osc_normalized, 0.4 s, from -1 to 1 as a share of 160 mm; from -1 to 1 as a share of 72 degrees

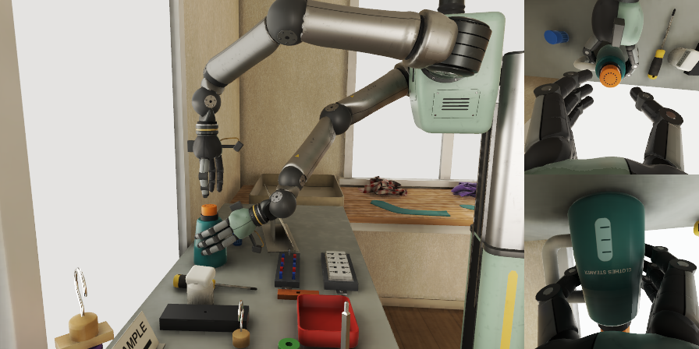R 665 200 71, 88 14 -45, -15 99 0, 72, tips 0 -47 145, 23 47 146, 0 43 147, -23 36 146. L 659 200 214, 0 1 -100, -21 98 1, 56, tips 0 37 145, 23 -36 146, 0 -36 147, -23 -36 147. Base. Camera 224 1163 436, 28 -95 -17, -96 -28 0

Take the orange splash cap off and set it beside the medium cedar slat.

[0.000, 0.000, 0.000, 0.000, 0.000, 0.000, 0.09, 0.000, 0.000, 0.000, 0.000, 0.000, 0.000, 0.000, 0.000, 0.000, 0.000, 0.000, 0.000, 0.003, -0.008, -0.060, -0.002, -0.003, -0.025, 0.12, 0.000, 0.000, 0.000, 0.000, 0.000, 0.000, 0.000, 0.000, 0.000, 0.000, 0.000, 0.000, 0.000, 0.000, 0.000]
